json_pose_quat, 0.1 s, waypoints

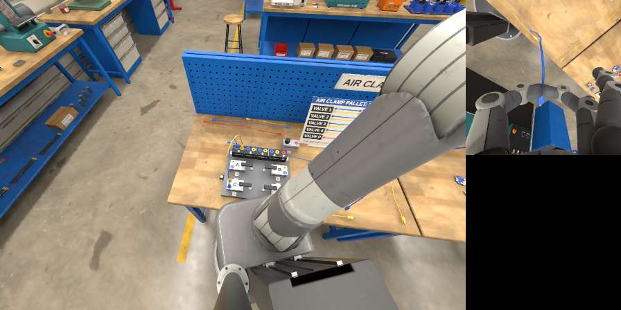R 94 -526 549, -17 -7 -98, 37 -93 0, 0, tips 0 -12 158, 30 94 176, 0 6 161, -30 94 176. Base. Camera 6 144 890, 51 -10 -85, -19 -98 0
{"arm": {"position": [0.094, -0.526, 0.549], "rotation": [0.018, 0.978, 0.186, -0.089], "gripper": 0.000, "thumb": [0.000, -0.012, 0.158], "index": [0.030, 0.094, 0.176], "middle": [0.000, 0.006, 0.161], "ring": [-0.030, 0.094, 0.176]}, "base": [0.000, 0.000, 0.000]}

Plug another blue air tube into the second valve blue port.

{"arm": {"position": [0.166, -0.486, 0.575], "rotation": [0.011, 0.968, 0.243, -0.063], "gripper": 0.001, "thumb": [0.000, 0.013, 0.139], "index": [0.030, 0.095, 0.176], "middle": [0.000, -0.032, 0.125]}, "base": [0.000, 0.000, -0.001]}
